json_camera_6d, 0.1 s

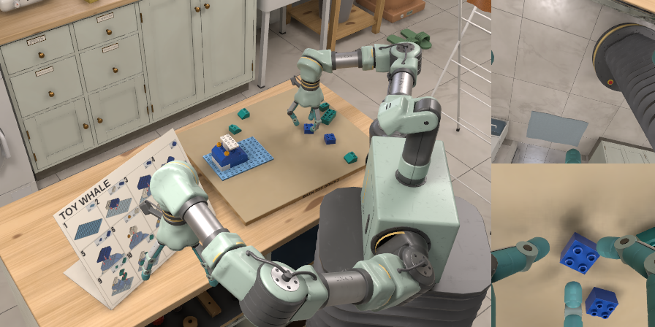R 206 -139 2069, 0 73 69, 100 -1 1, 49, tips 0 -33 146, 28 16 147, -28 17 147. L -134 211 1314, -1 73 68, 10 -68 73, 142, tips 0 82 147, 71 -41 147, -71 -41 147. Base. Camera 2253, 1 -73 -68
{"right": {"position": [0.206, -0.139, 2.069], "rotation": [-0.020, -0.685, 0.728, 1.000, -0.013, 0.014], "gripper": 0.049, "thumb": [0.000, -0.033, 0.146], "index": [0.028, 0.016, 0.147], "middle": [-0.028, 0.017, 0.147]}, "left": {"position": [-0.134, 0.211, 1.314], "rotation": [-0.995, -0.073, 0.070, 0.101, -0.680, 0.726], "gripper": 0.142, "thumb": [0.000, 0.082, 0.147], "index": [0.071, -0.041, 0.147], "middle": [-0.071, -0.041, 0.147]}, "base": [0.000, 0.000, 0.000]}

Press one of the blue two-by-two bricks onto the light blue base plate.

{"right": {"position": [0.206, -0.126, 2.080], "rotation": [-0.008, -0.687, 0.726, 1.000, 0.001, 0.011], "gripper": 0.050, "thumb": [0.000, -0.033, 0.146], "index": [0.029, 0.017, 0.147], "middle": [-0.028, 0.017, 0.147]}, "left": {"position": [-0.134, 0.211, 1.314], "rotation": [-0.995, -0.073, 0.070, 0.101, -0.680, 0.726], "gripper": 0.142, "thumb": [0.000, 0.082, 0.147], "index": [0.071, -0.041, 0.147], "middle": [-0.071, -0.041, 0.147]}, "base": [0.000, 0.000, 0.000]}
